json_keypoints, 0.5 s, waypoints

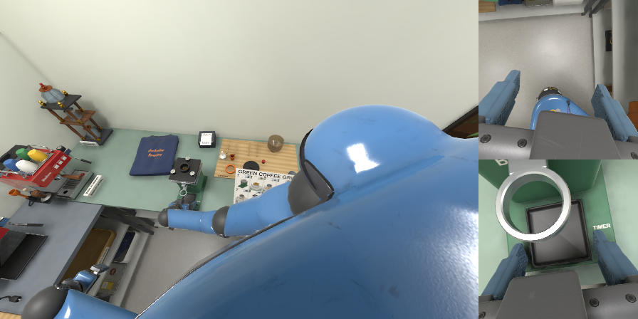R 530 -2 839, 42 -40 -81, -69 -72 -1, 86. L 376 387 1032, 29 18 -94, 50 -86 -1, 94. Base. Head -38 55. Camera 87 -44 1741, 45 -35 -82, -62 -79 0
{"right": {"points": [479.0, 45.6, 936.5, 566.5, 36.7, 839.1, 493.3, -40.3, 838.3]}, "left": {"points": [341.1, 365.7, 1144.5, 404.7, 337.6, 1031.4, 347.5, 436.2, 1032.1]}, "base": [0.0, 0.0, 0.000], "head": [-0.663, 0.960]}

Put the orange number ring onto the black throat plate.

{"right": {"points": [452.9, 52.2, 962.5, 530.7, 54.9, 856.8, 471.7, -33.2, 864.6]}, "left": {"points": [341.0, 365.5, 1144.6, 404.7, 337.3, 1031.5, 347.5, 435.9, 1032.2]}, "base": [0.1, 0.1, 0.000]}
